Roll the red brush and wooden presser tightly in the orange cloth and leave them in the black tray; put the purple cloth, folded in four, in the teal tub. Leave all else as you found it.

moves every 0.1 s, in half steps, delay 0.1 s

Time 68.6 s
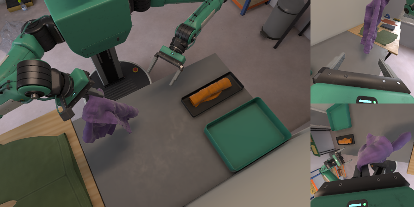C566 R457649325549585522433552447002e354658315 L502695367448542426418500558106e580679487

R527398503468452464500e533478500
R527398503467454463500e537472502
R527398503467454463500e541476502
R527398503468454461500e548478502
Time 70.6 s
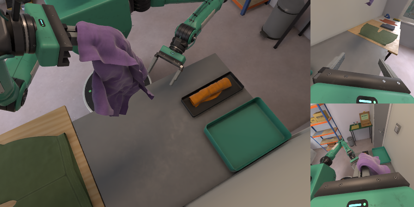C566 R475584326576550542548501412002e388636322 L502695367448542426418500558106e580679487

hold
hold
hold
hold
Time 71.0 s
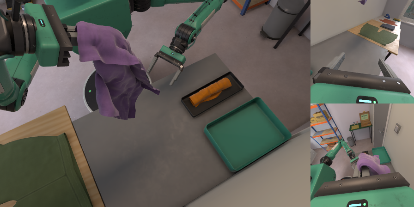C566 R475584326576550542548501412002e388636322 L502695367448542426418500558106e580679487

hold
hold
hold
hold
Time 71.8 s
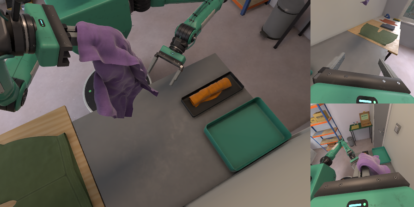C566 R475584326576550542548501412002e388636322 L502695367448542426418500558106e580679487

hold
hold
hold
hold
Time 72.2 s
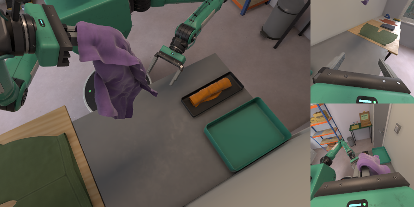C566 R475584326576550542548501412002e388636322 L502695367448542426418500558106e580679487

hold
hold
hold
hold
hold
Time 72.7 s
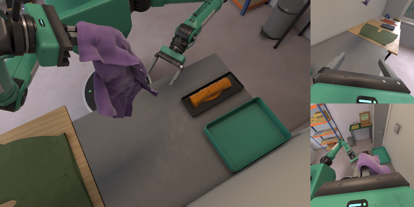C566 R475584326576550542548501412002e388636322 L502695367448542426418500558106e580679487

hold
hold
hold
L500486486497508505500
L504472467492516509500
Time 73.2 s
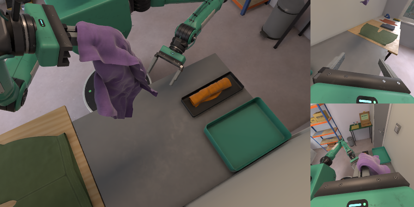C566 R475584326576550542548501412002e388636322 L502694367447541426419500558106e580679487

L508456441486526515500e503544443
R497498501 L513440423480536521500e497572411
L515432412478540524500
L514428414477540526500
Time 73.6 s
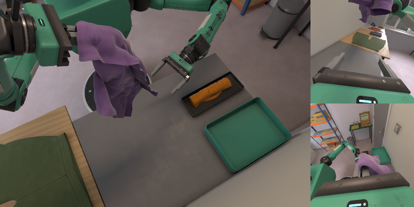C566 R475584326576550542548501412002e388636322 L506682350424522439437498578106e579692468

R496498502 L508442434480532521500
L505462458487520513500
L500478481493508507500
L498492496496502502500
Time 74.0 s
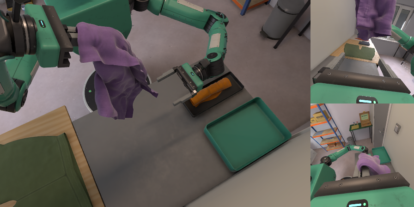C566 R475584326576550542548501412002e388636322 L508673339412507452452500588106e575701451

hold
hold
hold
hold
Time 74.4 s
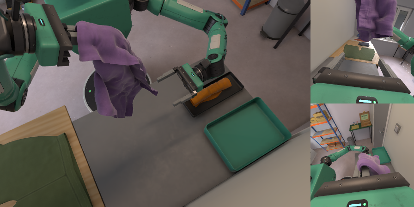C566 R475584326576550542548501412002e388636322 L508673339412506452452500588106e575701451

hold
hold
hold
hold
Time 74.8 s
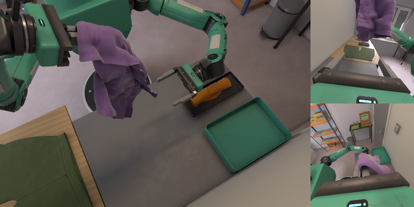C566 R475584326576550542548501412002e388636322 L508673339412506452452500588106e575701451

hold
hold
hold
hold
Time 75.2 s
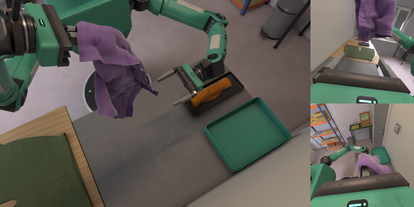C566 R475584326576550542548501412002e388636322 L508673339412506452452500588106e575701451

hold
hold
hold
hold
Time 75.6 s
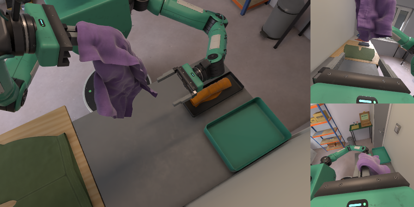C566 R475584326576550542548501412002e388636322 L508673339412506452452500588106e575701451

hold
hold
hold
L480496490499496502460
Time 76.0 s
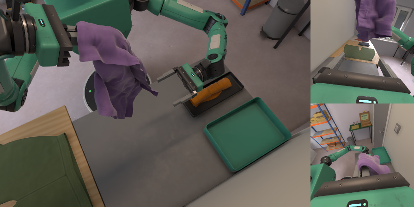C566 R475584326576550542548501412002e388636322 L508673339412506452452500588106e575701451

L457496478497494505460e493504477
L435498464495492508471
L422496456493488512500
L415496451491486511500e476518445
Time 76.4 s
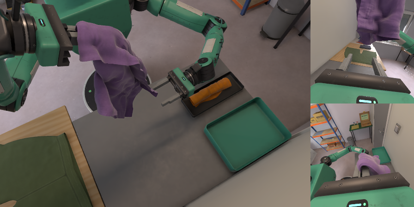C566 R475584326576550542548501412002e388636322 L495673331416499446446500584062e572704443

L415494451491486511500e475512442
L421490457493488512500e473506441
L432484462494490510500
L451470472497492505500
